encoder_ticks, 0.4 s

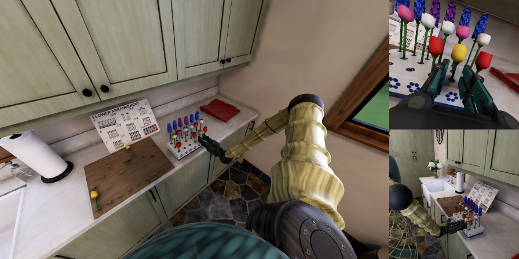R joints 108 67 16 113 -61 66 153, 698 -474 88, 99 13 0, 13 -99 0, 32. Torso joints 831. Base. Camera 123 -47 770, 65 -41 -64, -53 -85 0
3275,2810,2229,3337,1352,2802,3790,32,831,0,0,2048

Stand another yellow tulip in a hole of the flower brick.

3293,2833,2198,3463,1401,2817,3676,35,831,0,0,2048
